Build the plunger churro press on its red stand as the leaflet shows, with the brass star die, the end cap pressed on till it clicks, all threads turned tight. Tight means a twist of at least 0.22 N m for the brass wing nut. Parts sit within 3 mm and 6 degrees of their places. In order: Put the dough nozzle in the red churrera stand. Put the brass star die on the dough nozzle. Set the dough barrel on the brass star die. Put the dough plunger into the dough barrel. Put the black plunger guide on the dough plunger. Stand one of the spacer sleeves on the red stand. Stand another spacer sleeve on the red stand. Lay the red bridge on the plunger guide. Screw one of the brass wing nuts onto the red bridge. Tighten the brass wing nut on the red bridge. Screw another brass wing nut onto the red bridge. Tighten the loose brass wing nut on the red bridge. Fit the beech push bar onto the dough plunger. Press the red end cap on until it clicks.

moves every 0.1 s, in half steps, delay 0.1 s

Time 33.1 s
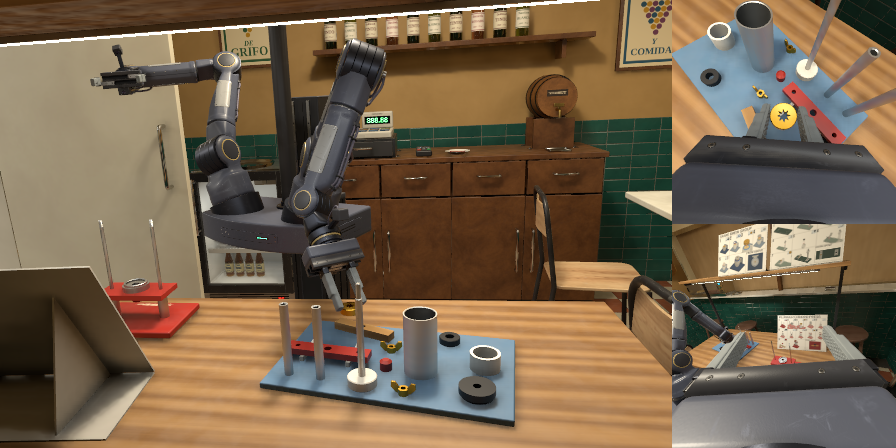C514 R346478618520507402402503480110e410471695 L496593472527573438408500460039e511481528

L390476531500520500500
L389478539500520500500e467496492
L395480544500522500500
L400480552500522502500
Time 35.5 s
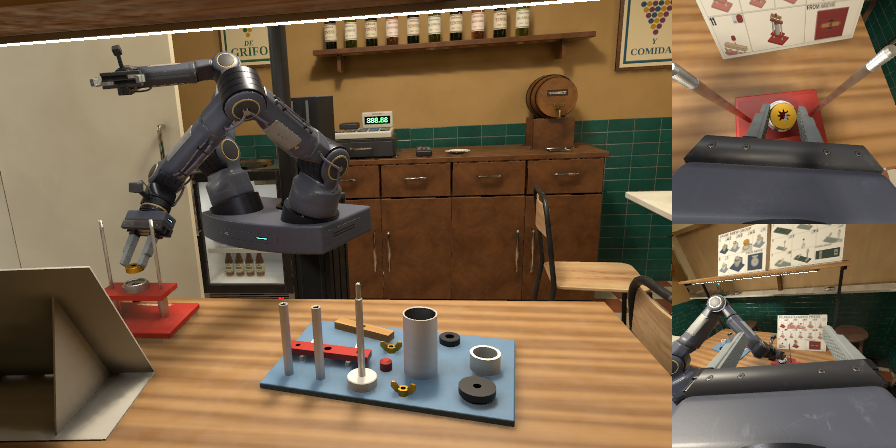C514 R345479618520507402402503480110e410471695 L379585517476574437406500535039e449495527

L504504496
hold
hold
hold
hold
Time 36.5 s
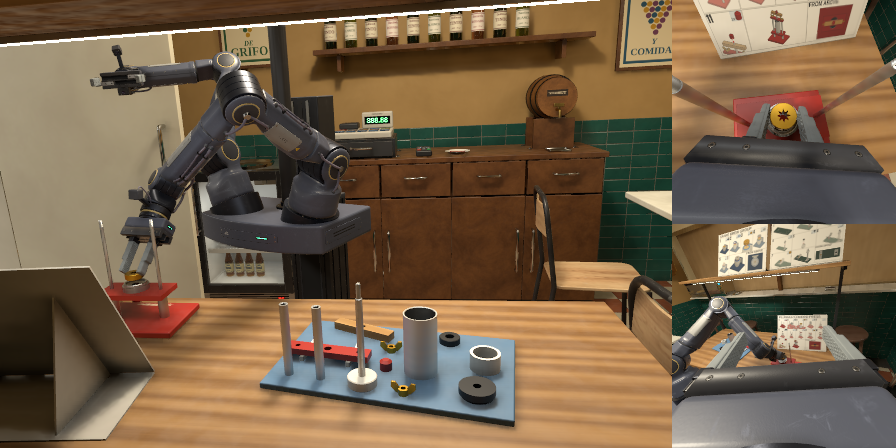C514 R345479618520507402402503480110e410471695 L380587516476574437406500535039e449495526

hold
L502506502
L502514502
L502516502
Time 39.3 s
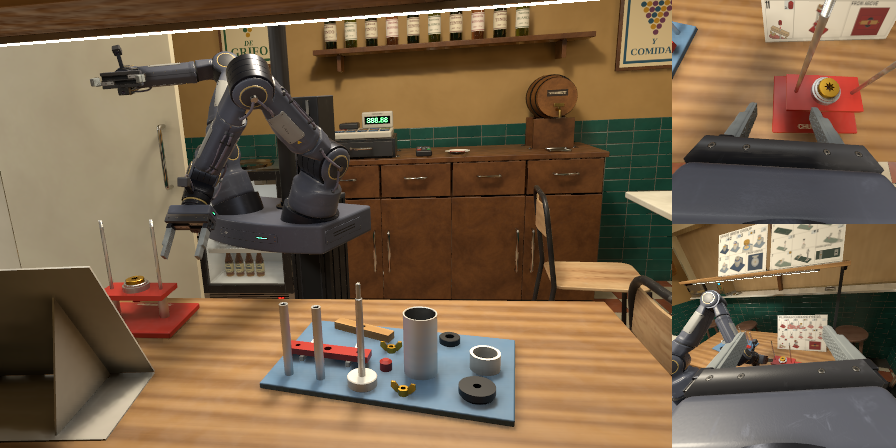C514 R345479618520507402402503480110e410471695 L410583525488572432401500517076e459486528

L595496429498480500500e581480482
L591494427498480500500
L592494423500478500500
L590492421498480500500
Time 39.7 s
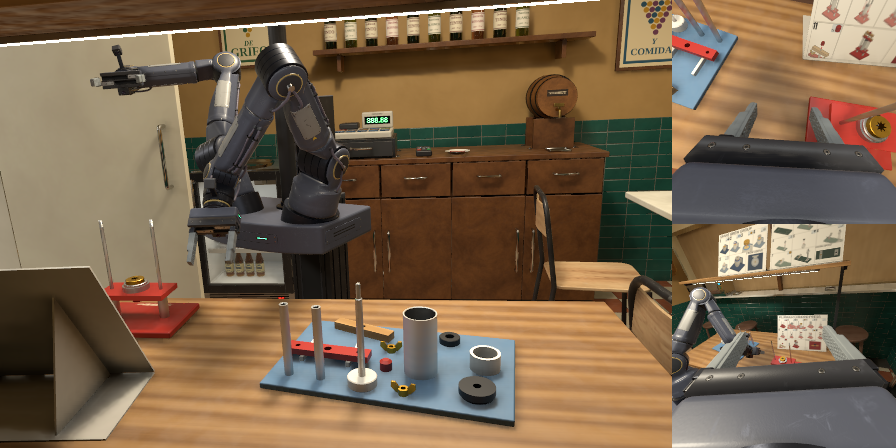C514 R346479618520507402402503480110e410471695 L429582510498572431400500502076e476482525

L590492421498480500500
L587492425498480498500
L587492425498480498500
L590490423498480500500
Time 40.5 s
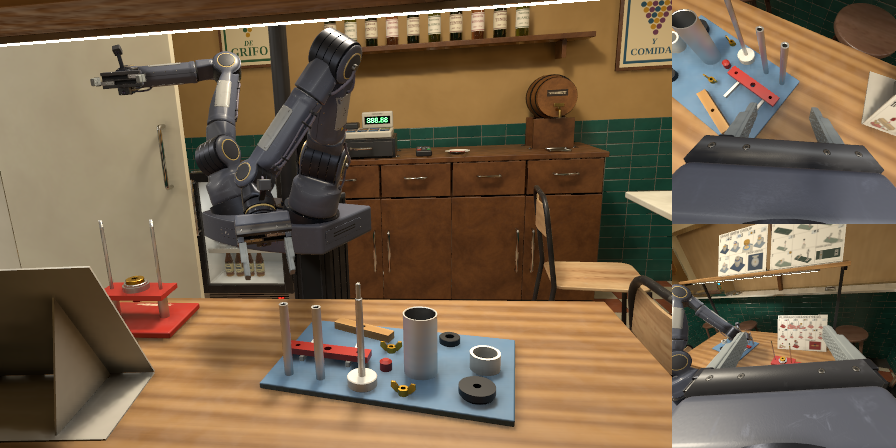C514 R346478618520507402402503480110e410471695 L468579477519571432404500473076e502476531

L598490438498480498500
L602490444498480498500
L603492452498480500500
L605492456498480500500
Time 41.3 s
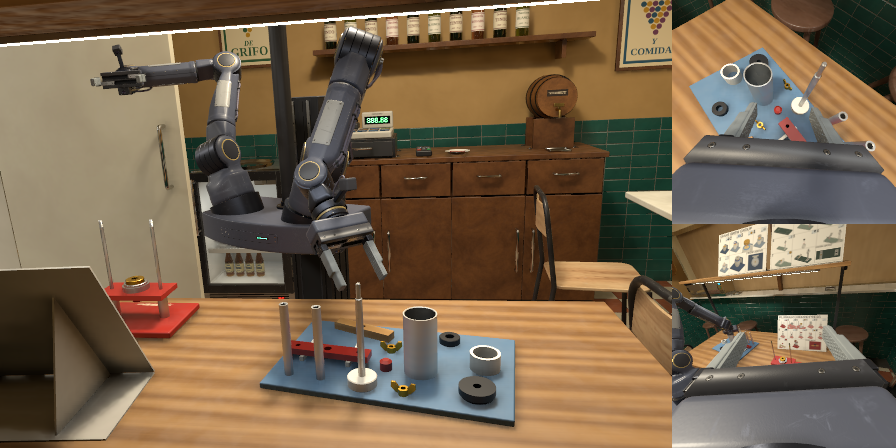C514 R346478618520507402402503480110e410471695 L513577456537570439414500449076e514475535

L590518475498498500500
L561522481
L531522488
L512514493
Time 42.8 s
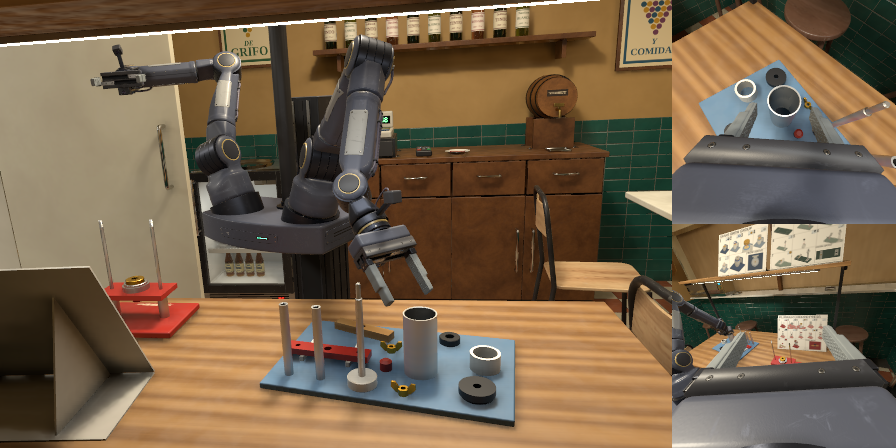C514 R346478618520507402402503480110e410471695 L527583451537569438414500448076e518480532

L511538481
L514546475
L514544477
L513536481500500500500
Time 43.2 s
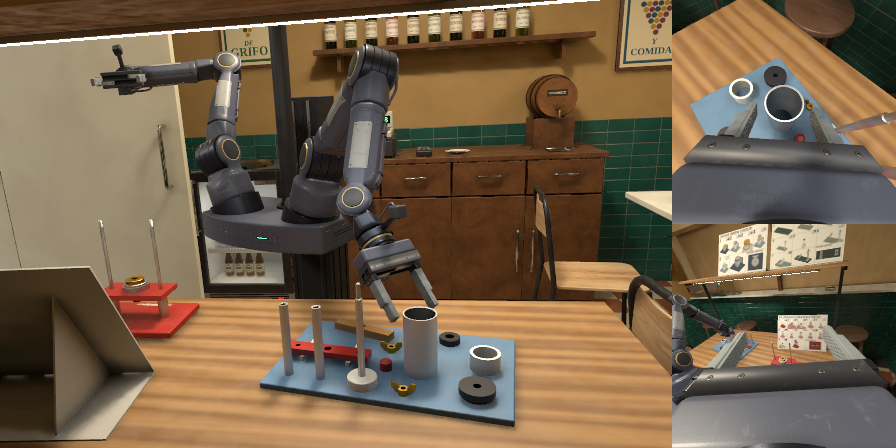C514 R346478618520507402402503480110e410471695 L529591447537570439415500448076e521488526

L509526487
L507518491
hold
L502502500
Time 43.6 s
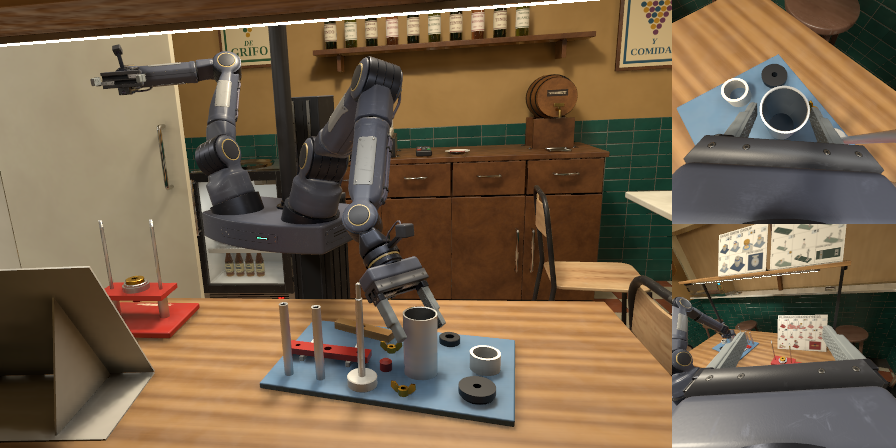C514 R346478618520507402402503480110e410471695 L531597444537570439415500448076e521492523

hold
L500498500500500500460
L498498500500500500460
L498498502500500500460
hold
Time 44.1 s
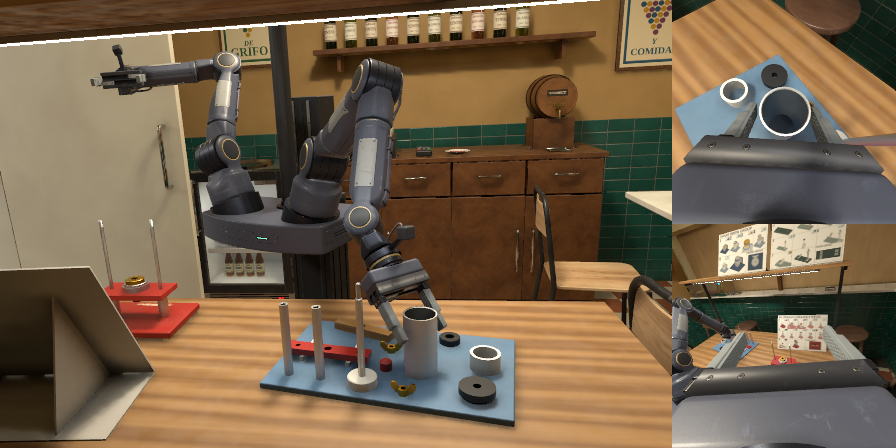C514 R346478618520507402402503480110e410471695 L531597444537570439415500448076e521492523

hold
L500498502500500500460
L500498500500500500490
L500498500500500500490
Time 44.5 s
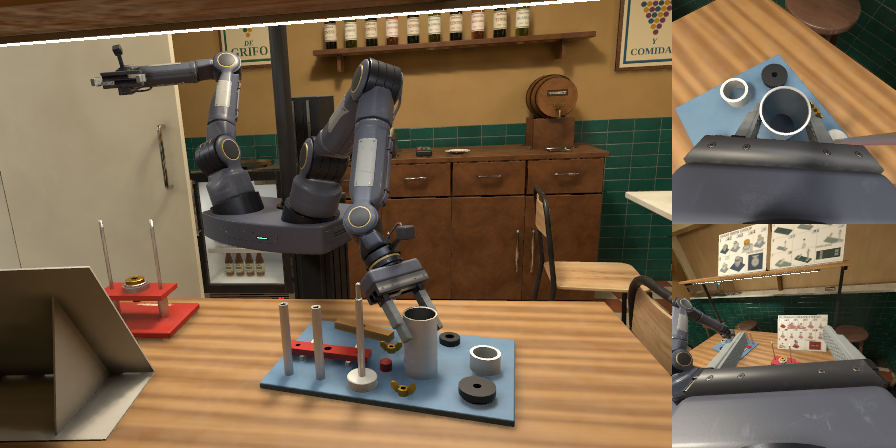C514 R346478618520507402402503480110e410471695 L531597444537570439415500448057e521492523

L500498500500500500490
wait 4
L500484502
L496466502
L483442507498502500500
L465422517498504500500
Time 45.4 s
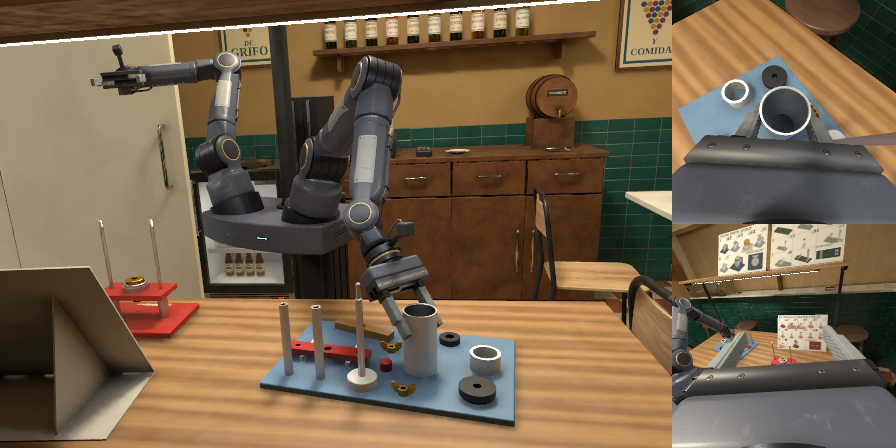C514 R346478618520507402402503480110e410471695 L531593444537570439415500448057e520488526

L442416527500508500500
L429422536500512498500
L417430543500514498500
L413438549500512500500
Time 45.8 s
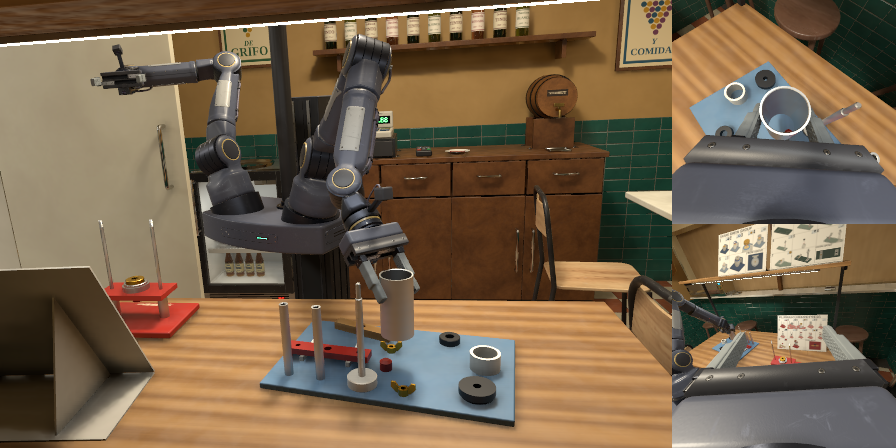C514 R346478618520507402402503480110e410471695 L518577450533570436411500454057e515475536

L410446553500512500500
L408452557498514500500
L408460559498514500500
L406466561500514500500
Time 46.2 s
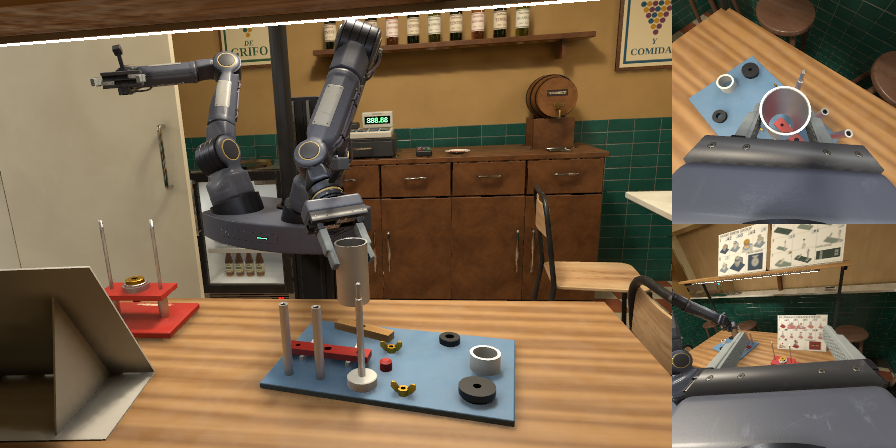C514 R346478618520507402402503480110e410471695 L499566461527569433407500463057e512467546

L407472563500514500500
L405476568500514500500
L411482569500512500500
L407486571500514500500
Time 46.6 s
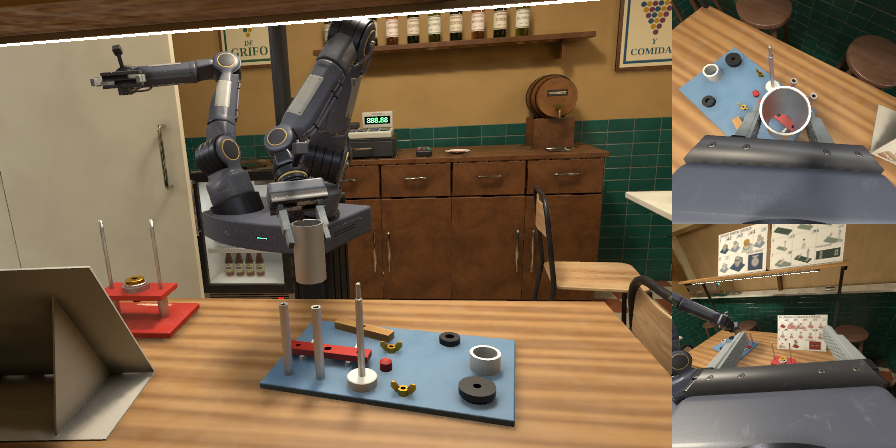C514 R346478618520507402402503480110e410471695 L479561475520570431404500472057e509464550

L409490569500514502500
L405492571500514502500e479504484
L407494571500514500500
L411496571500512500500
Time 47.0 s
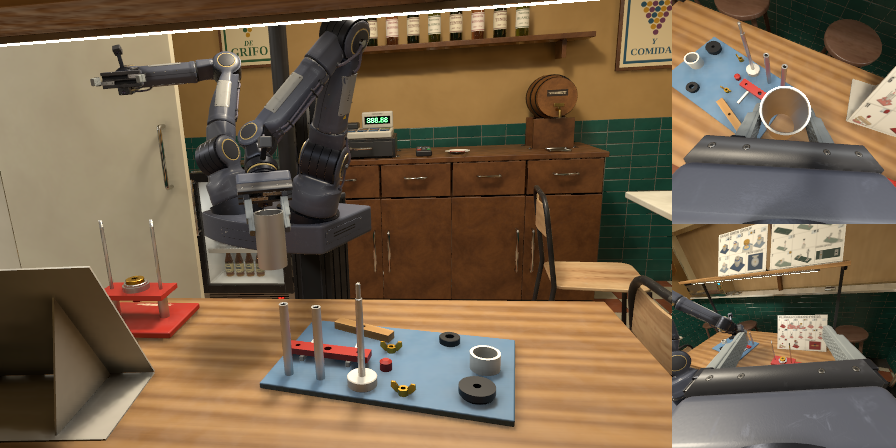C514 R346478618520507402402503480110e410470695 L459559490513570430402500482057e504464548

L407498571500514500500
L405498571500514500500
L409500569500514500500
L409502571500514502500
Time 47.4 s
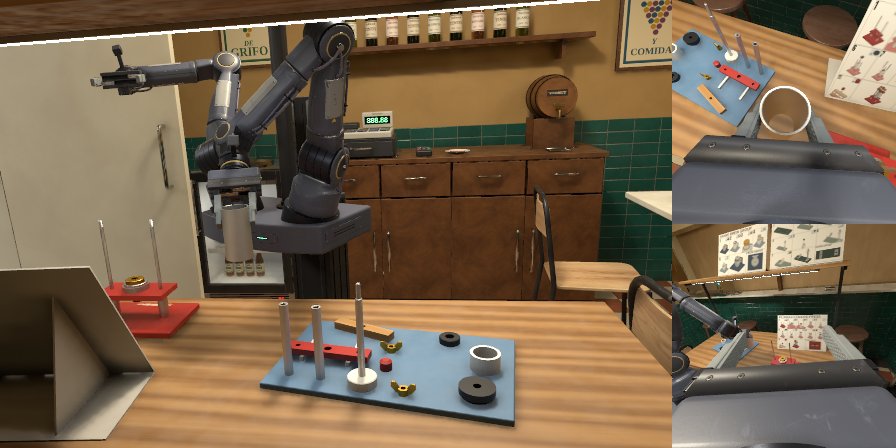C514 R346479618520507402402503481110e410470695 L439559505506570429400500492057e492466542

L407502569500514502500
L405504570500512500500e410526477
L407504563500512500500
L404506562500514500500
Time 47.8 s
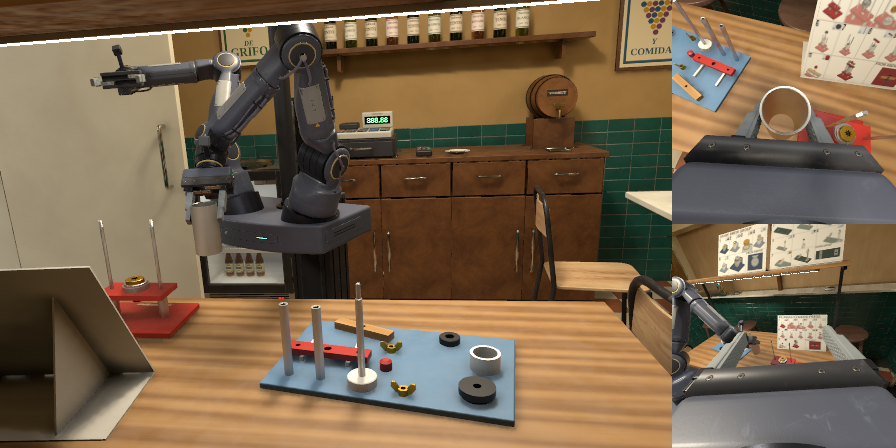C514 R346479618520507402402503481110e410471695 L419560520499570429400500501057e473471537

L402506558498514500500
L400506550498514502500
L400504528500512502500
L404504505500510502500e440538499
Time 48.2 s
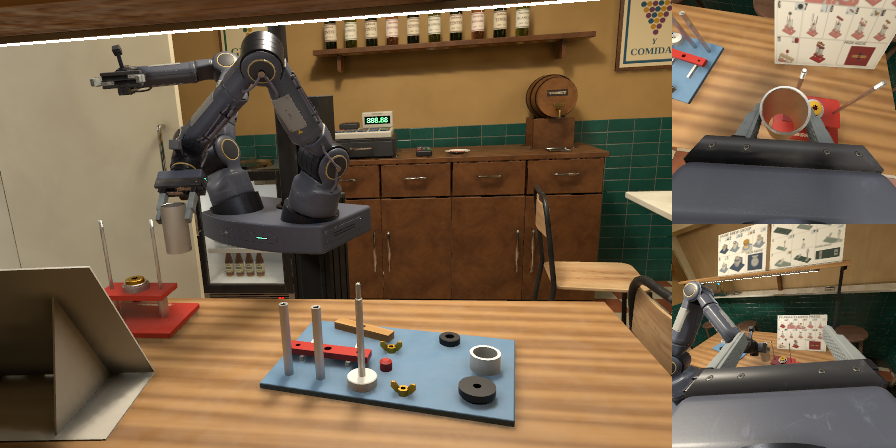C514 R345479618520507402402503481110e410471695 L397562531492570429401500511057e455477539

L422508472500506500500
L444510444500504500500
L467514432
L487518439
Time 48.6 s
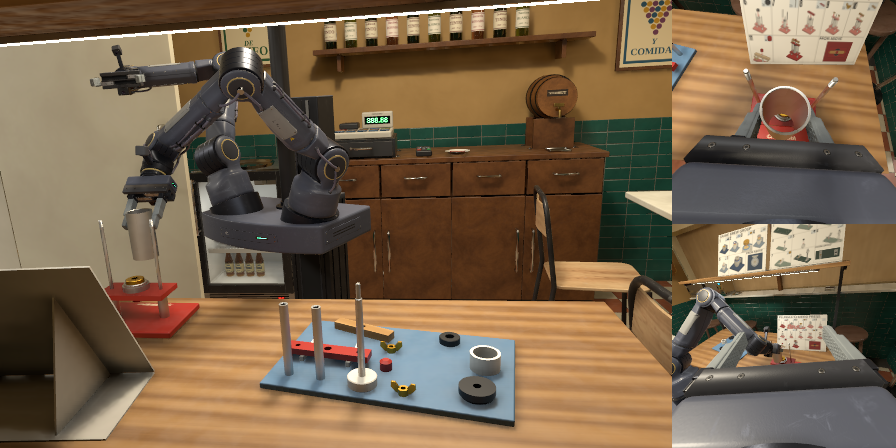C514 R345479618520507402402503481110e410471695 L381564524490570429401501515057e448485536

L499522456
L502520474
L503512490
hold
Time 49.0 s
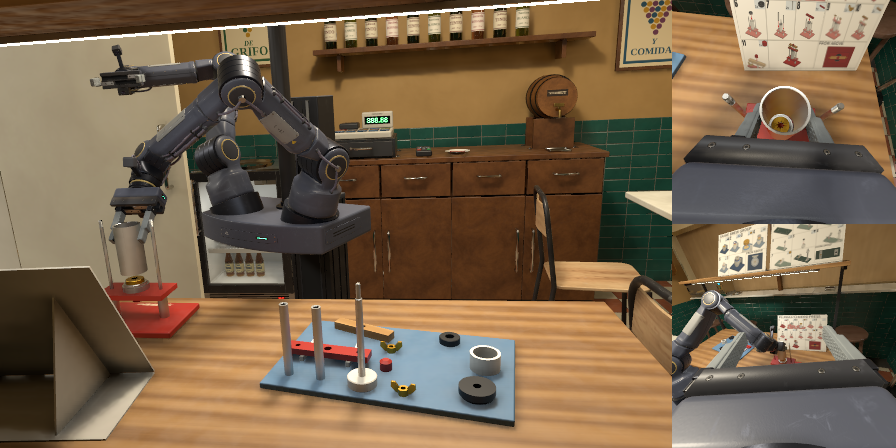C514 R345479618520507402402503480110e410471695 L380570516489570429401500515057e448487533

L504496500
hold
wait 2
L506496502
hold
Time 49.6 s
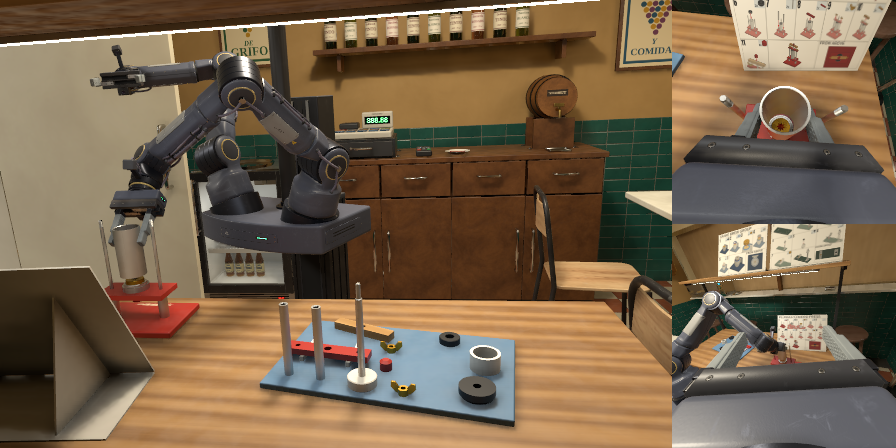C514 R345479618520507402402503480110e410471695 L380570515489570429401500515057e448487533

hold
hold
L504504500498500502500
L504510500
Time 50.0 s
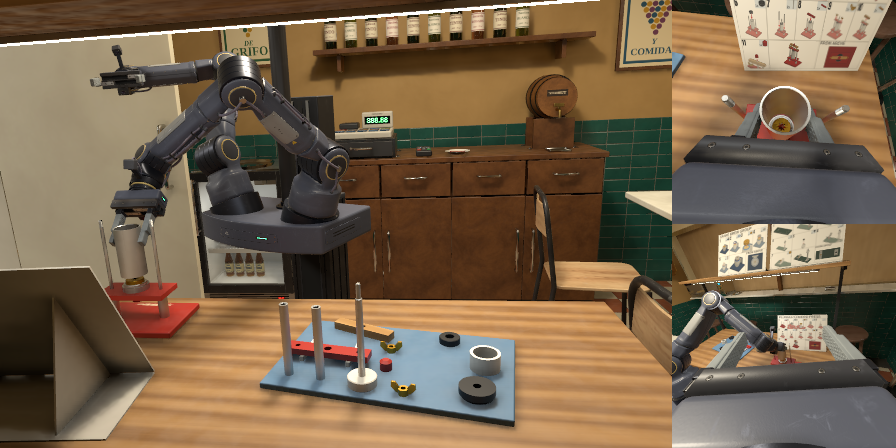C514 R345479618520507402402503480110e410471695 L380570515489570429401500515057e448487533

L504516502
L504516502
L504516502
L502512502
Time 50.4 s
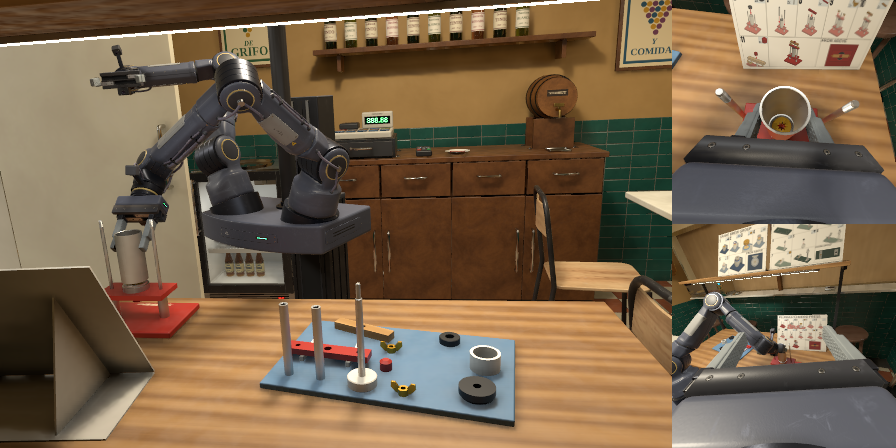C514 R345479618520507402402503480110e410471695 L380574515489569429401500515057e447489533

L502506502
hold
hold
L504498500500500500511
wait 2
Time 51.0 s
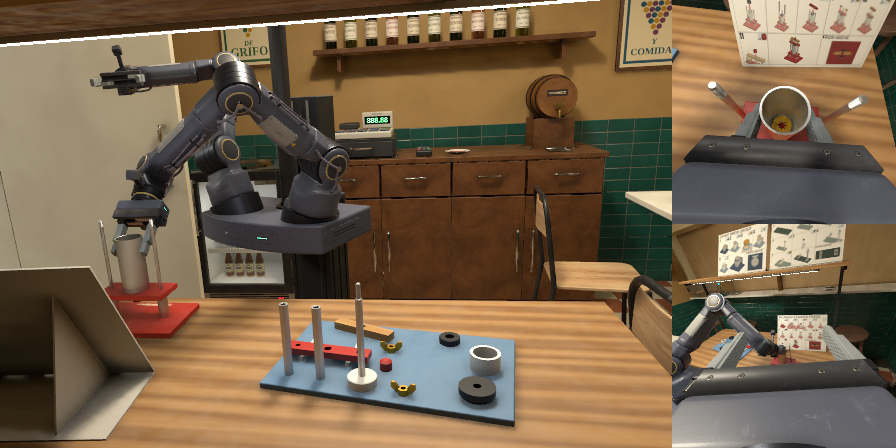C514 R345479618520507402402503480110e410471695 L380576515489570429401500515057e446490533

hold
L502500502
hold
hold
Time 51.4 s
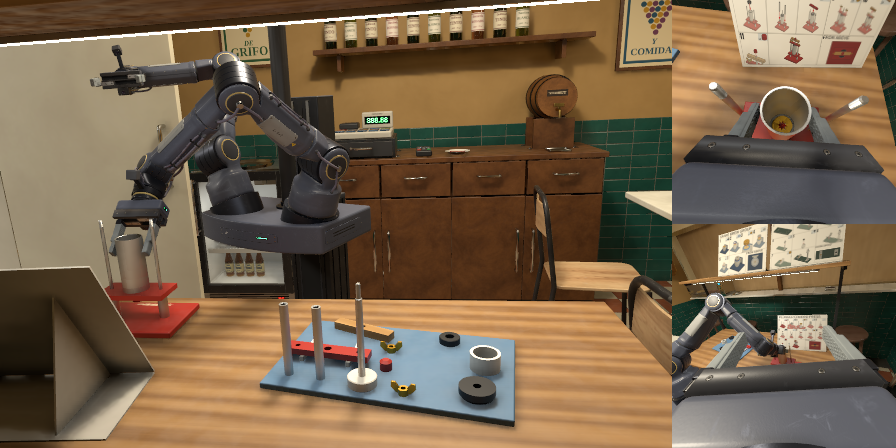C514 R345479618520507402402503480110e410471695 L380576515489569429401500515068e446490533

hold
L505486508
L505476518
L508468529
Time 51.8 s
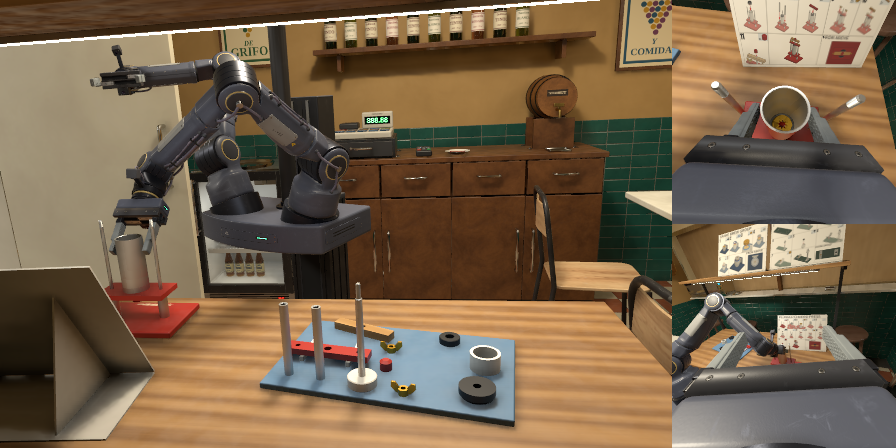C514 R345479618520507402402503480110e410471695 L380573517489569429401500515068e447489533

L511470539500498500470
L516478547
L522490554500496500500
L542500553500492500500
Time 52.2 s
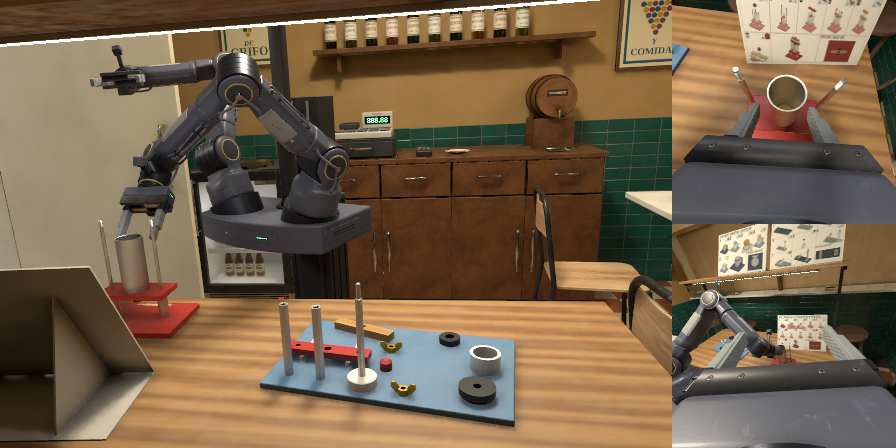C514 R345479618520507402402503480110e410471695 L383569527490569429401500514056e446485537

L564510543500490500500
L583514516500490500500e525488490
L599514484500488500500
L605512458502486500500
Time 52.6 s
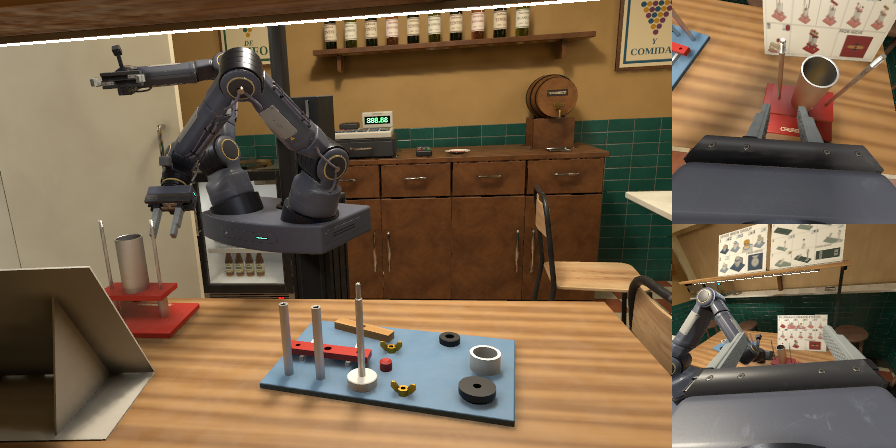C514 R345479618520507402402503480110e410471695 L400572531495569428400499506038e451482537

L604508444502486500500
L599504436500486500500
L597502430500486498500e581482482
L593500429500488498500e583486486
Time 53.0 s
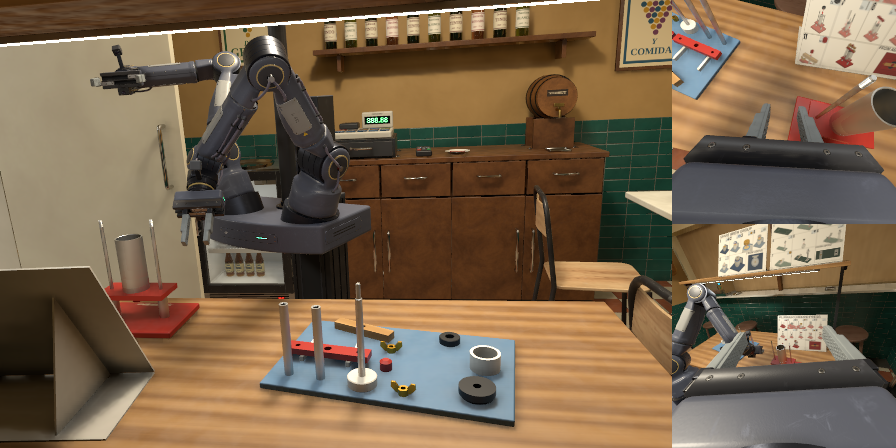C514 R345479618520507402402503480110e410471695 L421573517503570428400500496038e468477532

L593500427500488500500
L591498427500488500500
L590498425500486500500
L588498425500486500500
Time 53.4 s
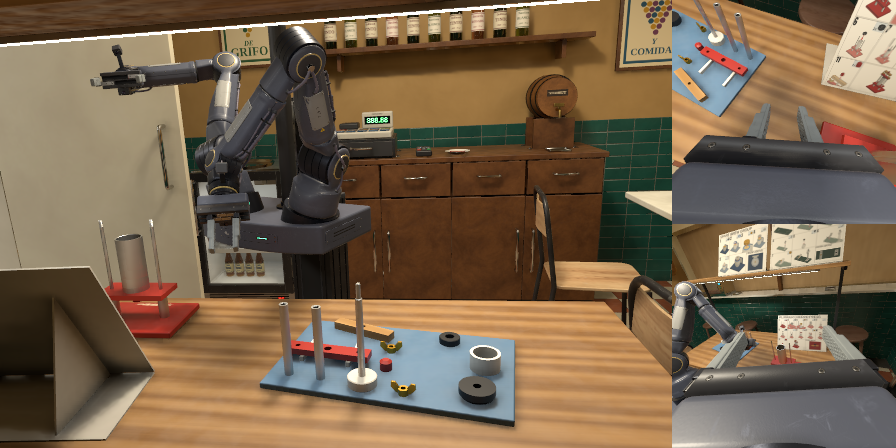C514 R346478618520507402402503480110e410471695 L440573501509570429401500487038e485474532

L590498423500486500500
L587496425500488500500
L588496425500488500500
L587494425498488500500
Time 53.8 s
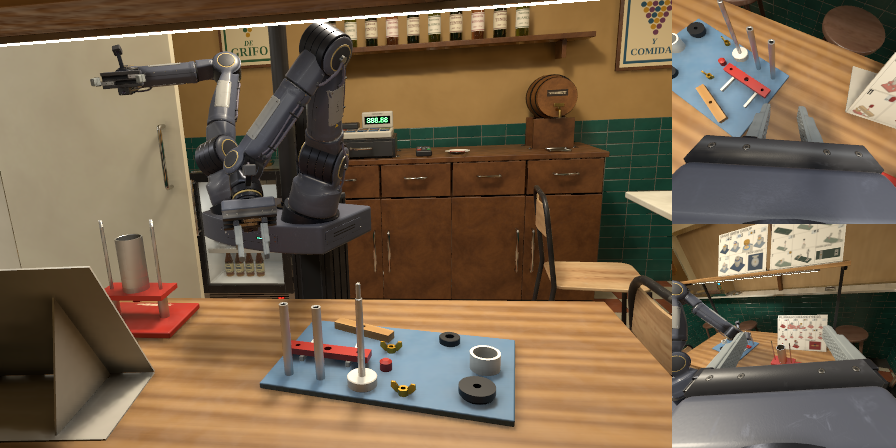C514 R346478618520507402402503480110e410471695 L459573484516570430403500477038e498471536

L588494425498488500500
L588492425500488500500
L591492427500486500500e534504503
L591492431500488500500
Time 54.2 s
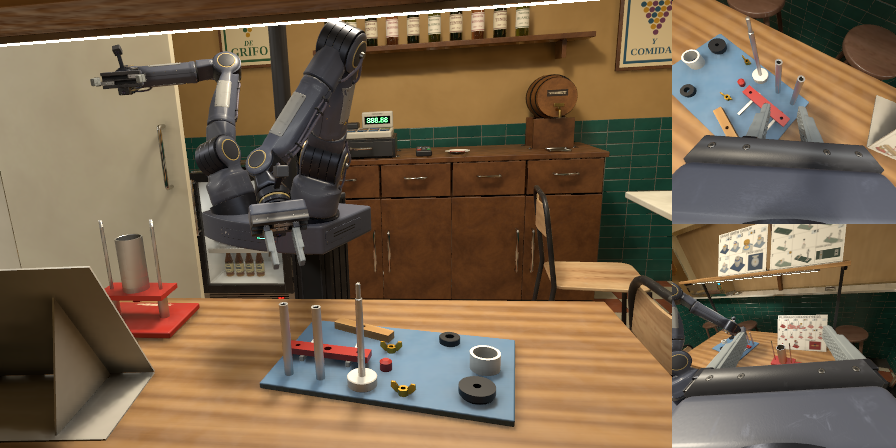C514 R346478618520507402402503480110e410471695 L478572468523570432405500468038e506471538

L593492433500490500500
L587496435
L574504442
L553512454
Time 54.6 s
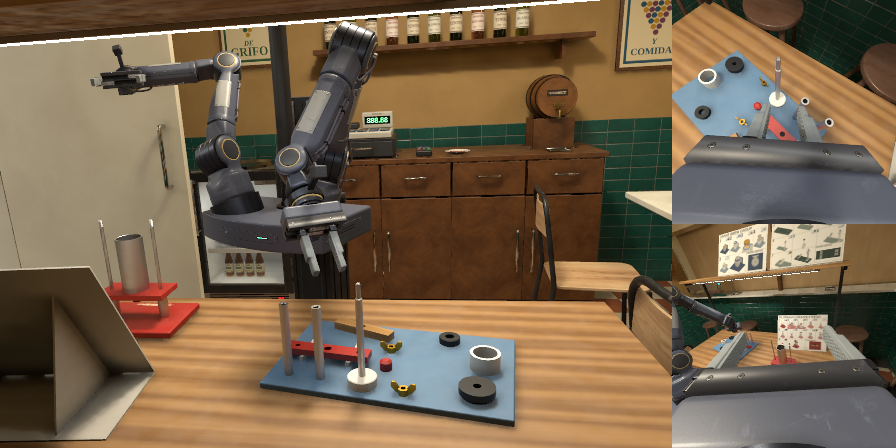C514 R346478618520507402402503480110e410471695 L497571454526570433407500464038e511473537

L526514470
L509510485
hold
hold
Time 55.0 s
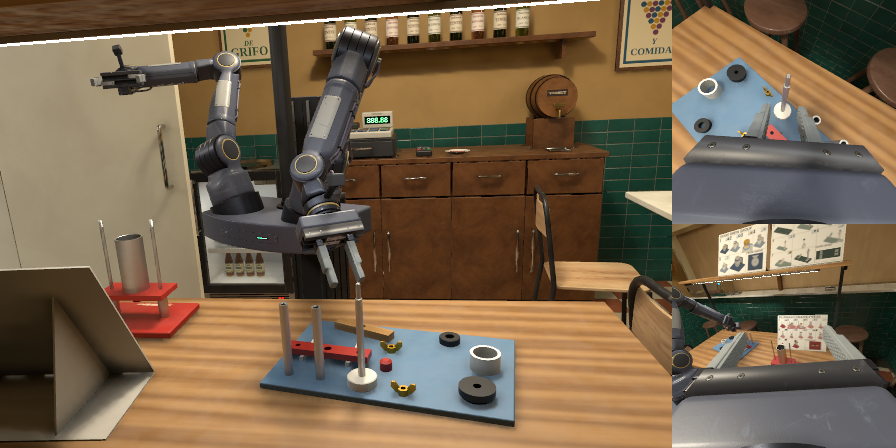C514 R346478618520507402402503480110e410471695 L500574449526570433407500464038e511475535

hold
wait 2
L496500502
hold
hold
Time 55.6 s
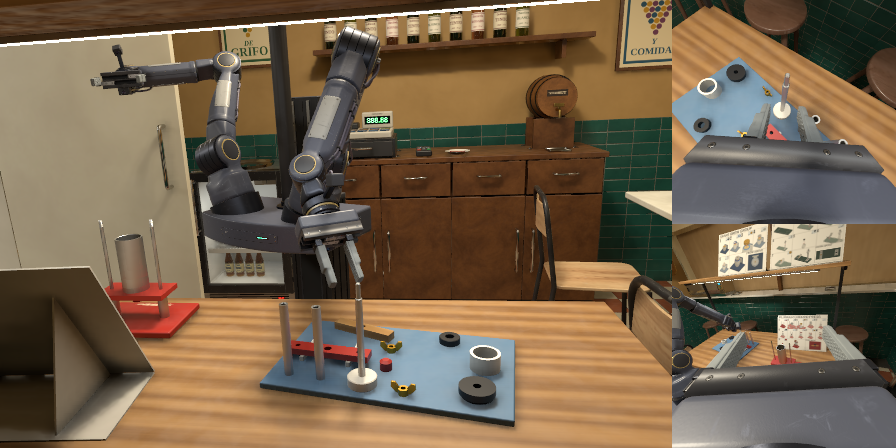C514 R346478618520507402402503480110e410471695 L499574450526570433407500464038e511475534

hold
L503506492
L508516479
L515530463
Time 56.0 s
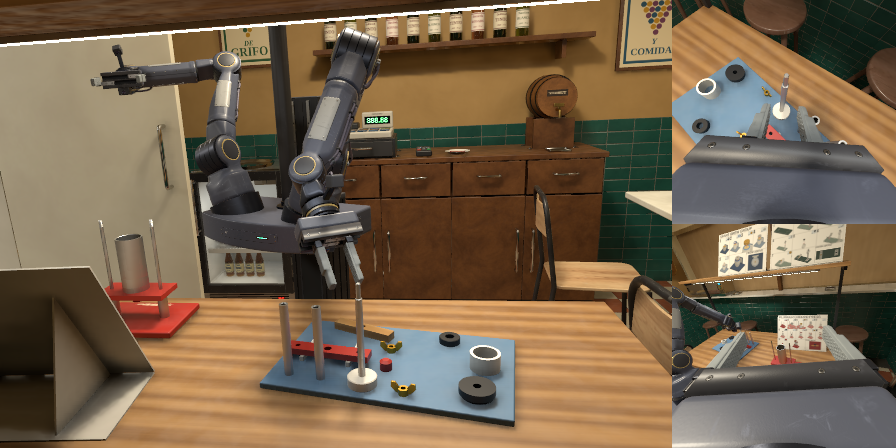C514 R346478618520507402402503480110e410471695 L500575448526570433407500464038e511477533

L520538452
L519536456
L515528465
L510520475
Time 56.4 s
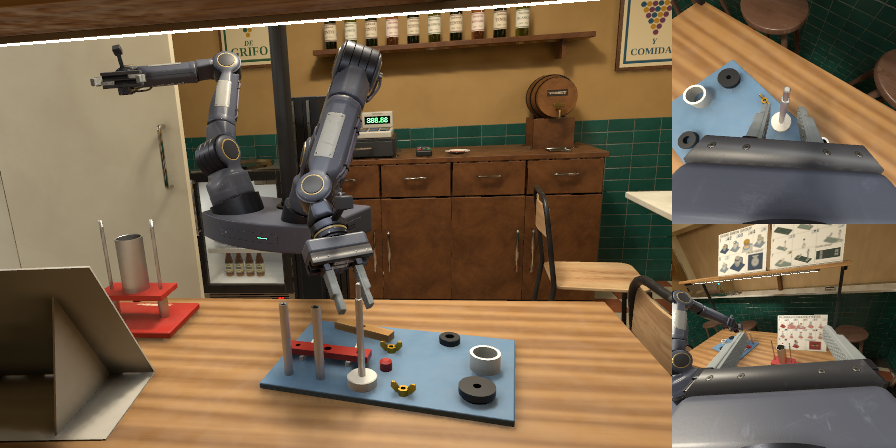C514 R346478618520507402402503480110e410471695 L504583438526570433407500464038e511484525

L509514483
L505506492
hold
hold
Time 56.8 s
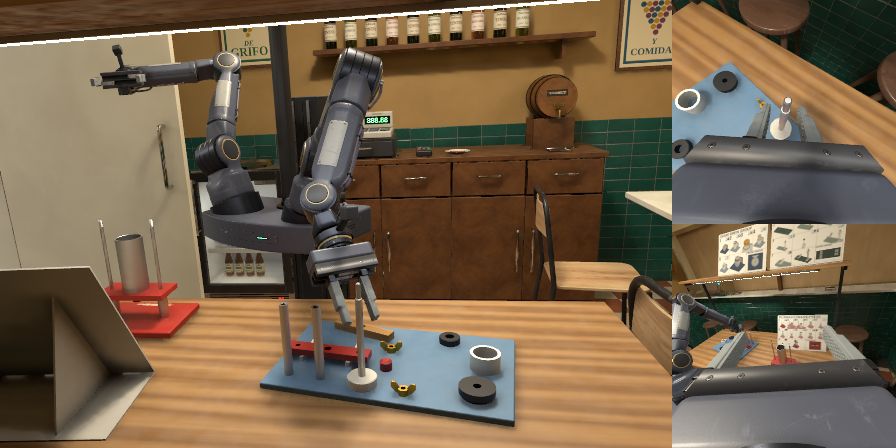C514 R346478618520507402402503480110e410471695 L505585435526570433407500464038e511487523

L500498502500500500462
hold
hold
hold
hold
